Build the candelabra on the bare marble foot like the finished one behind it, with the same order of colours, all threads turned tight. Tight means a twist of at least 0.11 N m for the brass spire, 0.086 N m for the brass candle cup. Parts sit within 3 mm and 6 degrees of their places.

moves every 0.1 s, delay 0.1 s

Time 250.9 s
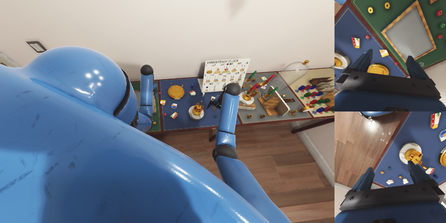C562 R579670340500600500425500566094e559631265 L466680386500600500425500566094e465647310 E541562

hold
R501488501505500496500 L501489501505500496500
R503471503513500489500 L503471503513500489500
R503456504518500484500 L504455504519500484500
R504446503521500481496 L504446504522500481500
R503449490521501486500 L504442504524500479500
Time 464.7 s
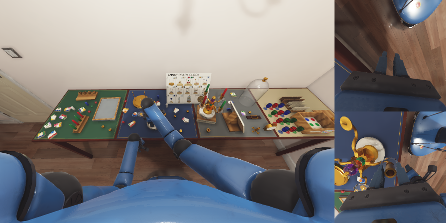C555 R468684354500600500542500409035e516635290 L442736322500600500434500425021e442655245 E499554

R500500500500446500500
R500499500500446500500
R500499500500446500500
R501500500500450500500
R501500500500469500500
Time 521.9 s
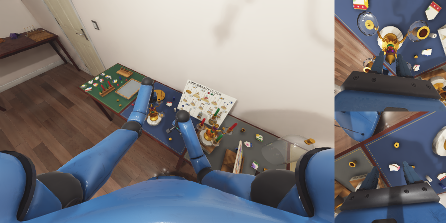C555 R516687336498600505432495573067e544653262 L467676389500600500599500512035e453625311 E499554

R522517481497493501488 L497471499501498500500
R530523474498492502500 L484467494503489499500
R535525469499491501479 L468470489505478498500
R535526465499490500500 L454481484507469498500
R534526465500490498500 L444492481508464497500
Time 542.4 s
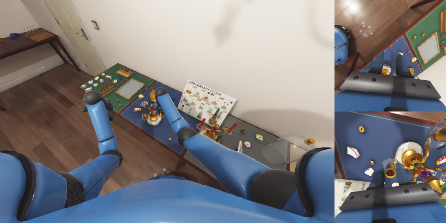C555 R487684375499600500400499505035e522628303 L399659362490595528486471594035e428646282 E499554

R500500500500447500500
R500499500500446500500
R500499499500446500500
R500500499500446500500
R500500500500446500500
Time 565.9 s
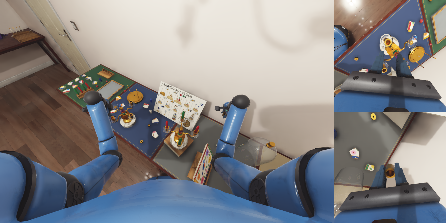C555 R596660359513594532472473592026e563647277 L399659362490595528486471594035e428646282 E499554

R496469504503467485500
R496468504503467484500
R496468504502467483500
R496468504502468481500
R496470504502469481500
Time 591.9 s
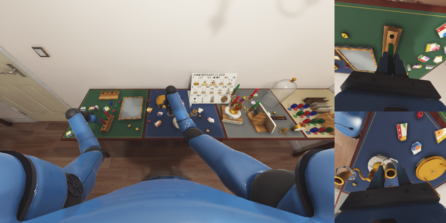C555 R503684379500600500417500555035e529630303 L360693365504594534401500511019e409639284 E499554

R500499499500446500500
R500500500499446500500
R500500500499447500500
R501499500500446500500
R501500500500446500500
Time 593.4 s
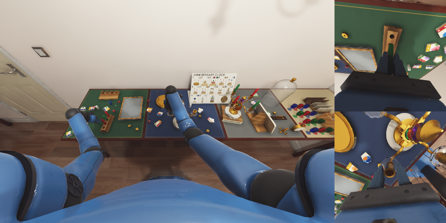C555 R503684379500600500582500442035e529630304 L360693365504594534401500511019e409639284 E499554

R500499500500469500500
hold
hold
R501500499500500500487
hold
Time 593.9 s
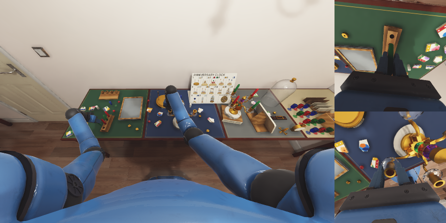C555 R503684379500600500594500467035e529630304 L360693365504594534401500511019e409639284 E499554

R500500500
hold
hold
hold
hold
hold
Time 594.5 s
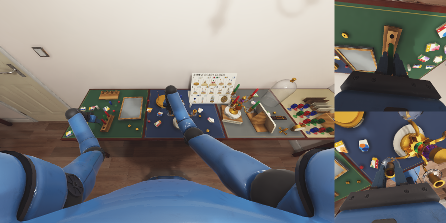C555 R503684379500600500594499467026e529630304 L360693365504594534401500511019e409639284 E499554

R500500500500523500500
R500500500500546500500
R500500499500553501500
R500500499501554501500
R500500500500554500500
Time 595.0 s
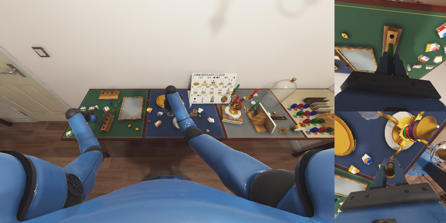C555 R503684379500600500545500411026e529630303 L360693365504594534401500511019e409639284 E499554

R500500500500554500500
R501499500500554500500
R501499499500553500500
R501499500500553500500
R500500500500554500500
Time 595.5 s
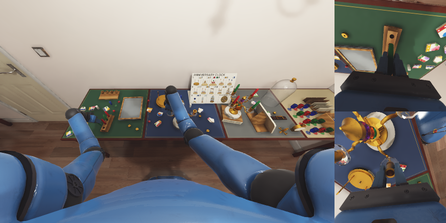C555 R503684379500600500446500416026e529630303 L360693365504594534401500511018e409639284 E499554

R500500499500554500500
R500500499499554501500
R500500499499554501500
R500500500500554500500
R499500499500553500500
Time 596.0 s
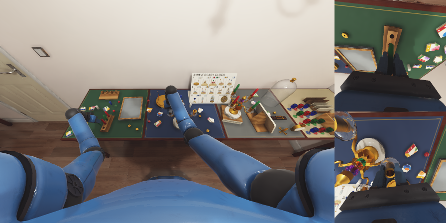C555 R503684379501600500400501504026e529630303 L360693365504594534401500511018e409639284 E499554

R499500499500554501500
R499499499500554501500
R499499500500554501500
R499499500500553501500
R499499500500554501500
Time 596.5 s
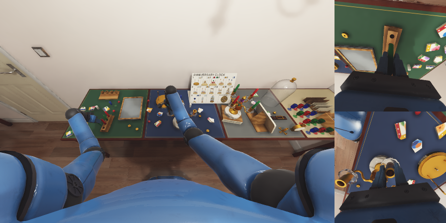C555 R503684379500600499452501588026e529630303 L360693365504594534401500511018e409639283 E499554

R499499500501554500500
R500499500500553500500
R500499499500554500500
R499499499500554500500
R499499499500554500500
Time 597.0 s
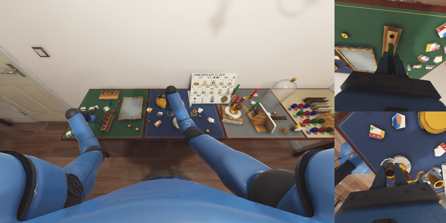C555 R503684379500600500551500586026e529630303 L360693365504594534401500511018e409639283 E499554

R500499499500550500500
R500499499500530500500
R499499499499510500500
hold
hold
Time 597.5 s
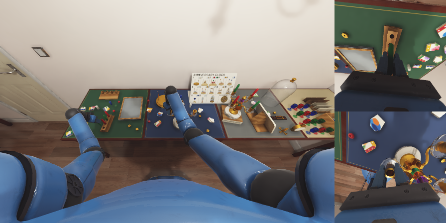C555 R503684379501600500585500552026e529630303 L360693365504594534401500511018e409639284 E499554

R500499500500500501510
hold
hold
hold
hold
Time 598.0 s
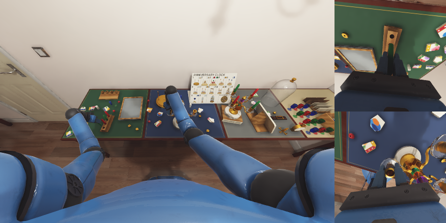C555 R503684379500600500585500552036e529630303 L360693365504594534401500511018e409639284 E499554

hold
R500500499500496500500
R500500499500477500500
R500500500500457500500
R500499500500448500500
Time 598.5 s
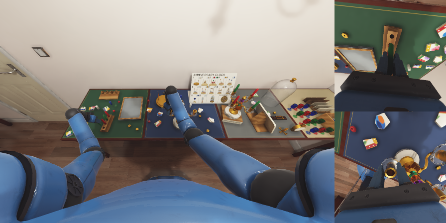C555 R503684379500600500563500578036e529630303 L360693365504594534401500511018e409639284 E499554

R500499500500446500500
R500500500500446500500
R500500500500446500500
R500500499500446500500
R501500499500446500500
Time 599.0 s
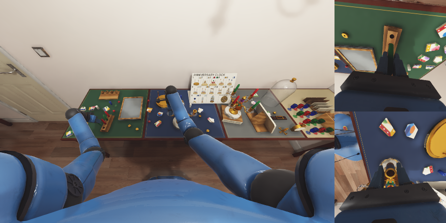C555 R503684379500600500464500593036e529630303 L360693365504594534401500511018e409639284 E499554

R501500500500447500500
R500499500500447500500
R500499500500446500500
R500500500500446500500
R500500500500446500500
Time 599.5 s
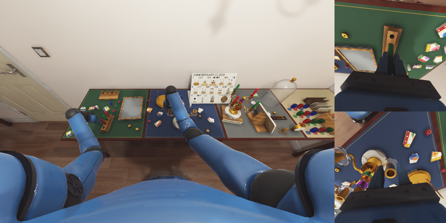C555 R503684379500600500401500517036e529630303 L360693365504594534401500511018e409639284 E499554

R500499499500447500500
R500499499500446500500
R500500500500446500500
R500500500500447500500
R500499500500446500500
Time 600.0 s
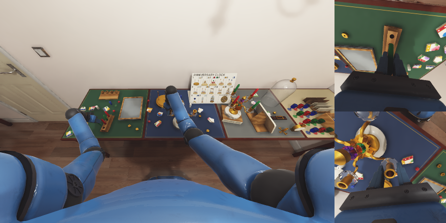C555 R503684379500600500435500424036e529630303 L360693365504594534401500511018e409639284 E499554

R500499500500446500500
R500500500500447500500
R500500499500446500500
R500500499500446500500
R501500500500446500500
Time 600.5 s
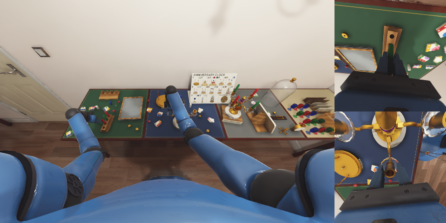C555 R503684379500600500533500405036e529630303 L360693365504594534401500511018e409639284 E499554

R501499500500446500500
R500499500500446500500
R500500500500450500500
R500500500500470500500
R500500499500490500500
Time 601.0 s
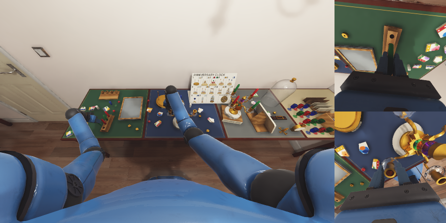C555 R503684379500600499594500465036e529630304 L360693365504594534401500511018e409639284 E499554

hold
R500500500500500500486
hold
hold
hold
hold
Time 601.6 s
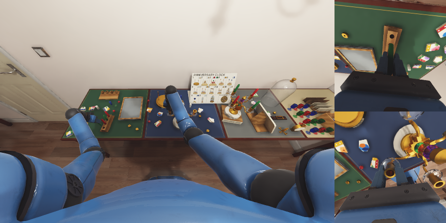C555 R503684379501600499594499467026e529630304 L360693365504594534401500511018e409639284 E499554

hold
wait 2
R500500499501523501500
R500500499501546501500
R500500500500552501500
R500500500499553501500
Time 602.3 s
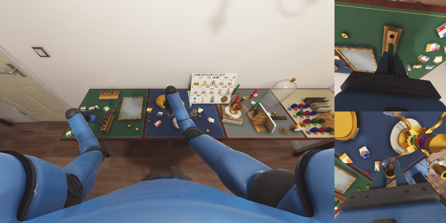C555 R503684379500600500571500429026e529630303 L360693365504594534401500511018e409639284 E499554

R500500500500553500500
R500500500500553500500
R500500500500553500500
R500499499500553500500
R500499499500553500500
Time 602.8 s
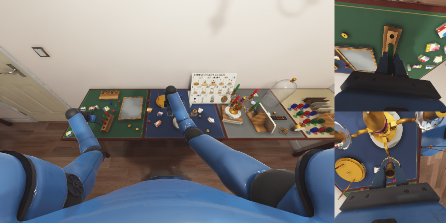C555 R503684379501600500477500403026e529630303 L360693365504594534401500511018e409639284 E499554

R500500499500553501500
R500500499500553501500
R500500499499553501500
R500500499499553500500
R500500499499553500500
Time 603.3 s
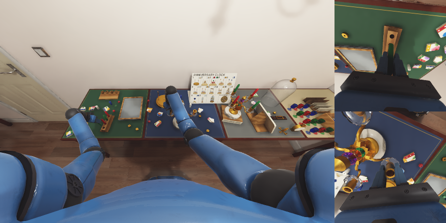C555 R503684379500600500405501469026e529630303 L360693365504594534401500511018e409639284 E499554

R499500499500553501500
R499500499500553501500
R499500499500553501500
R499499500500554501500
R500499500500554501500
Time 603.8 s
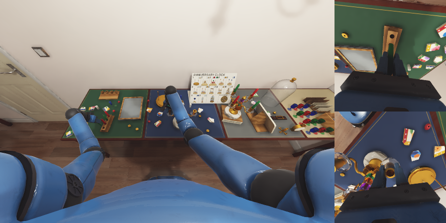C555 R503684379500600500424501564027e529630303 L360693365504594534401500511018e409639284 E499554

R500499500500554500500
R500500499500554500500
R501500499500553500500
R501499499500553500500
R501499499500554500500
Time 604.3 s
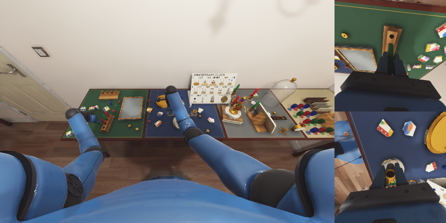C555 R503684379500600500515500599027e530630303 L360693365504594534401500511018e409639283 E499554

R501500499500554500500
R501501498499550500500
R501501499499531500500
R501501499499511500500
R500501498499503500500
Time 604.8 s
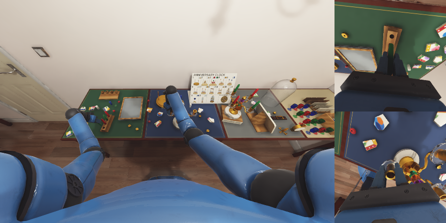C555 R503684379500600500580500560026e529630303 L360693365504594534401500511018e409639284 E499554

hold
R501500498499500500510
R501500498499500500509
hold
hold
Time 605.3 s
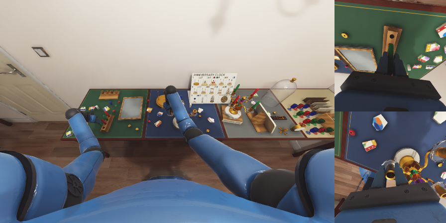C555 R503684379501600500581500559035e529630303 L360693365504594534401500511018e409639284 E499554

hold
hold
R500485500500500501500 L519496499499503498500
R501471498501500501500 L539492498497507496500
R510467487504501501500 L553490499495510496500
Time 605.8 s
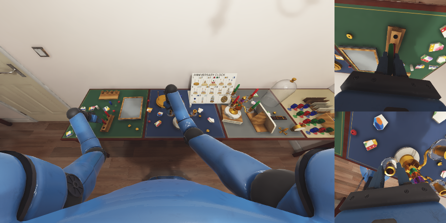C555 R503678378499600501581500559035e530630303 L368691364508595531401503516018e413641282 E499554

R520471473506502502500 L560490500495513496500
R527482463508502503500 L562491500496514496500
R531493457510503503500 L559490500496514497500
R533499452510504503500 L559490500496515498500
R534501450508504502500 L561491500497516498500
